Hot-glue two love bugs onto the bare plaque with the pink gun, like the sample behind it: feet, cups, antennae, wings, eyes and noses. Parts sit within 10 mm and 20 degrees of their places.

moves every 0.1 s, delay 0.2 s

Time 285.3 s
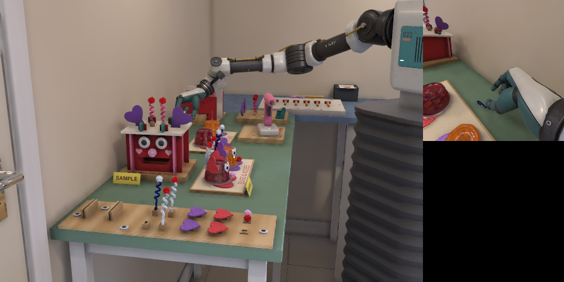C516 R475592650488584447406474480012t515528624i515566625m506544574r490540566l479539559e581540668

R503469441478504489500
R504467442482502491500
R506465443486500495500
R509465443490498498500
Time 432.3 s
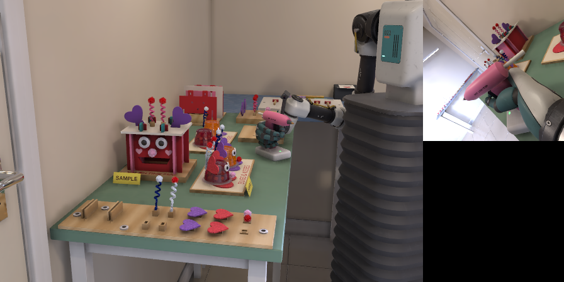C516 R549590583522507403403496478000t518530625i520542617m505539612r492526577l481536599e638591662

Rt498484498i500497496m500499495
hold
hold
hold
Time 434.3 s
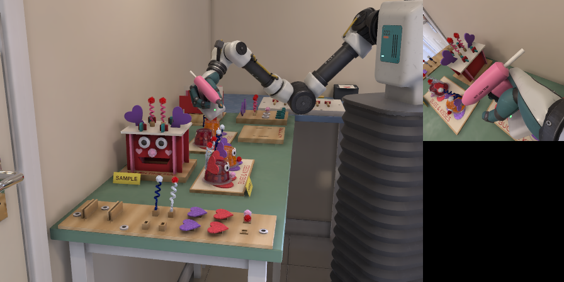C516 R493573609522577440403522492023t512499623i520537611m505537603r491523573l482536598e579572652

R463514526531501498500
R468519530530501499500
R473523531529500500500
R479524531526498500500
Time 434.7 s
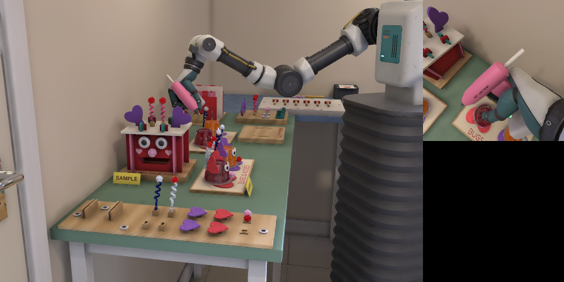C516 R477578619527592473404528502023t512499623i520537611m505537603r491523573l482536598e564555637

R486522526522497500500
R492516519516497500500
R498509509510498500500
hold
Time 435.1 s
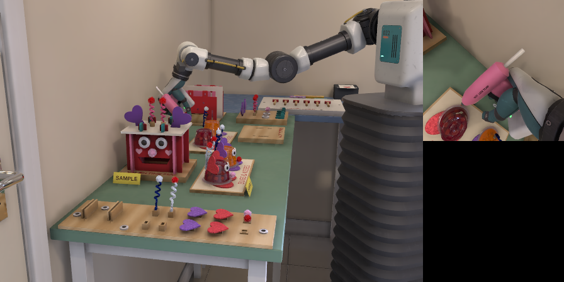C516 R468587632528596502404528509023t512499623i520537611m505537603r491523573l482536598e558542631

hold
hold
hold
R502498499
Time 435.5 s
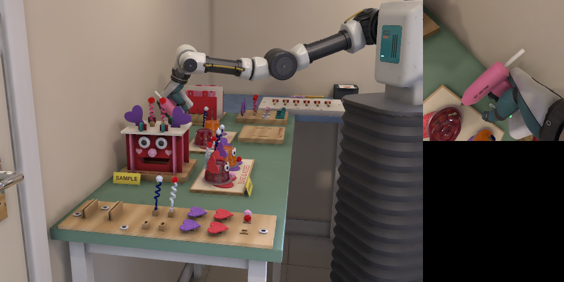C516 R468589634528596508404528509023t512499623i520537611m505537603r491523573l482536598e557540630

Rt501521501i500497495m501498493
hold
Ri499498495
Ri499498495
Ri500498496m499499498
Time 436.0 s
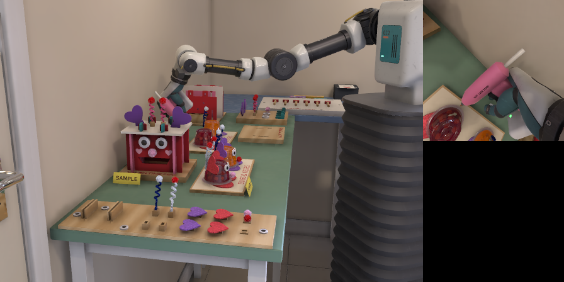C516 R468589634528596508404528509001t513518625i520534606m506535597r491523573l482536598e558540630

Ri500498495m499498497
hold
hold
hold
hold
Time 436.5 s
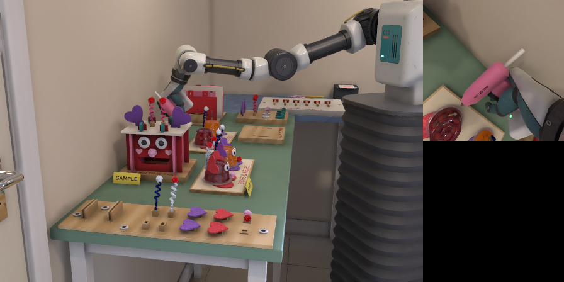C516 R468589634528596508404528509000t514519624i519532597m506535596r491523573l482536598e558540630

hold
Ri500500496m501500499
hold
R503496500m502499499
R504496500i500499496m502498498
Ri500498494m501498497
Ri500498493m499497497
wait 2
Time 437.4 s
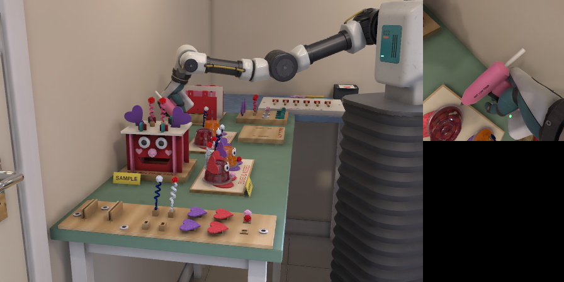C516 R468589634528596508404528509000t514519625i519532595m507534596r491523573l482536598e558541630

R502497499
R506500496500499501500
R511504494500499502500
R514506493501499502500
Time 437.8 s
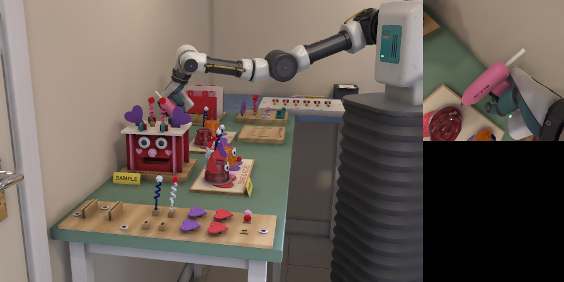C516 R469589633528596508404527509000t514519624i519532594m506533595r491523573l482536598e558542630

R513505495501499502500
R510501496
R507500498
hold
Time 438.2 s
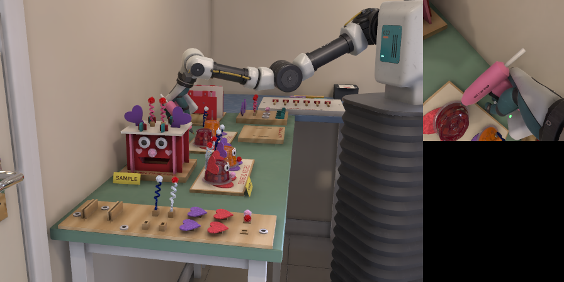C516 R472592632526596509403525508000t514519624i519532594m506533595r491523573l482536598e562550630

hold
hold
R502497500
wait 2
Ri499498493m500496490
hold
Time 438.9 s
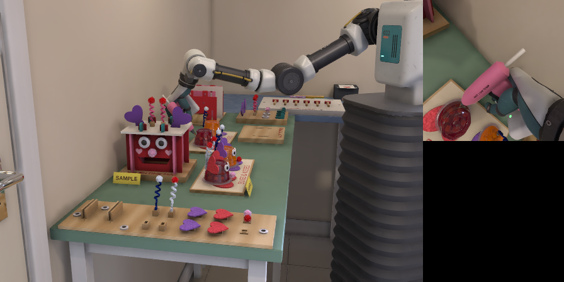C516 R473592631526596509403525507000t514519624i519532594m506533595r491523573l482536598e563552631

hold
hold
Rt500502500i500499497m500497494
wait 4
Ri500499493m500497490
Rm500496489
hold
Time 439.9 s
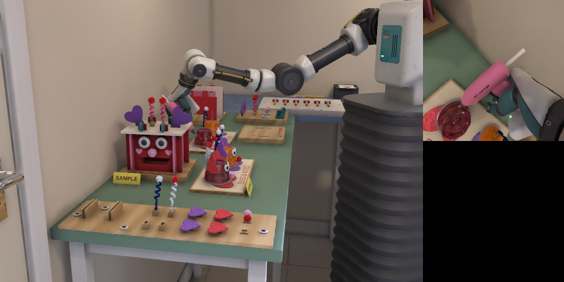C516 R473592632526596509403525508000t514520625i519532591m506532592r491523573l482536598e563552631

Rt500502500m500496492
Ri500498497
Rm500498494
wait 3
R501496501
R501493504
R500495507
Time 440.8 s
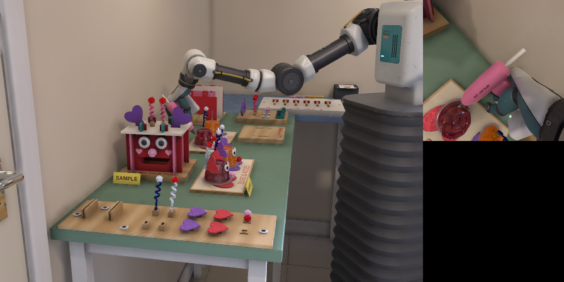C516 R473592631526596509403525507000t514520625i519531588m506531588r491523573l482536598e563552631

R499500506
R499504504
R500502501
hold
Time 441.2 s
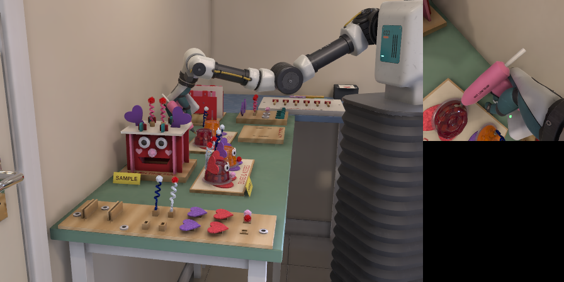C516 R473592634526596509403525507000t514520625i519531588m506531588r491523573l482536598e563552632

hold
hold
Ri500501506m500504509
Rm500507512
Ri501502506m500509512
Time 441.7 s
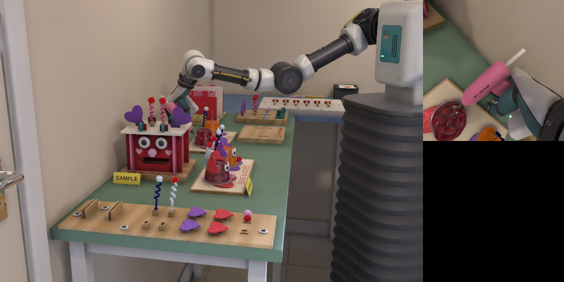C516 R473593634526596509403525508000t514520625i519531588m506531589r491523573l482536598e563551632

Ri501501505m500507510
Ri500500504m500499504
Ri499498503m500495500
hold
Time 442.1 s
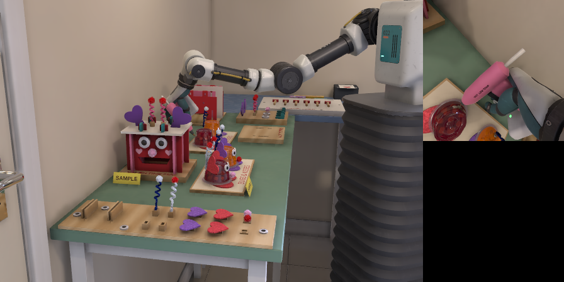C516 R472593634526596509403525507001t514521625i520534599m506540605r491523573l482536598e563551632

hold
hold
Rt499500500i500501500m500499499
Rt496501500
hold
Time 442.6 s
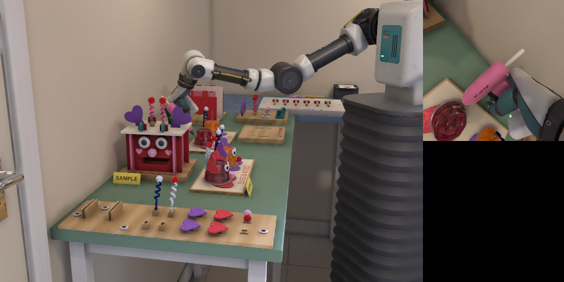C516 R473593634526596509403525507000t514521625i519532601m506535603r491523573l482536598e563551632

Rt498502500
R497493500500500501500t501502500
R489485499498501502500
R486475497493501504500
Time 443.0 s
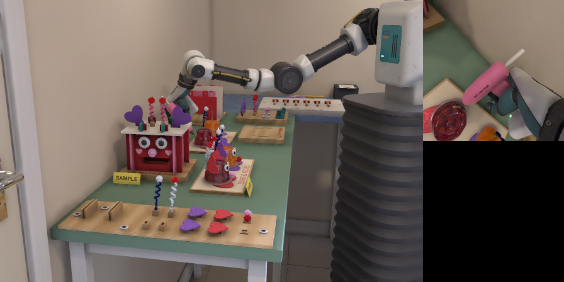C516 R472593634526596509403525507000t511521625i519533601m506534603r491523574l482536598e563551632

R492469493485501508500
R502468488478500511500
R515470476472496511500
R524471462469490510500
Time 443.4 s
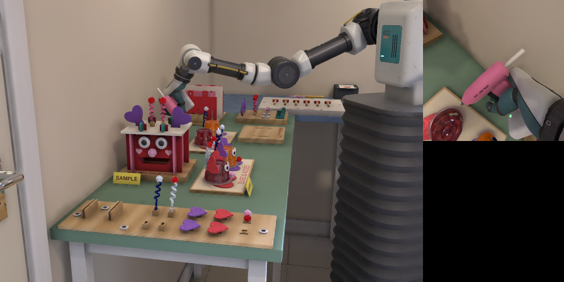C516 R468586632521598500402521506000t512522625i519533601m506534603r491523574l482536598e561548633

R533475453467487508500
R543479449465490506500
R554483449463494503500
R566488451461498499500
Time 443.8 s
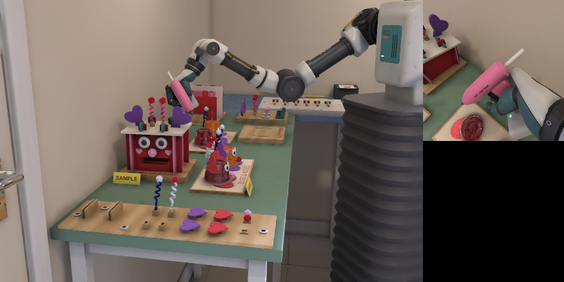C516 R476575617510591460401506490000t512521625i519533601m506534603r491523574l482536598e571564645

R579495456460500496500
R590505463460500493500
R596514470463497494500
R597521475466494495500
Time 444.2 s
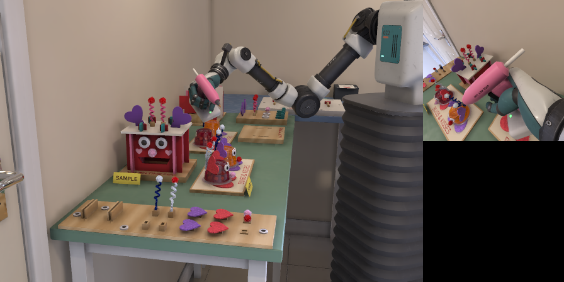C516 R501571598511561422401500486000t512521625i519533601m506534603r491523574l482536598e595582657

R594526484469495498500
R585529492472499500500
R560530499481502501500
R534531501489502500500
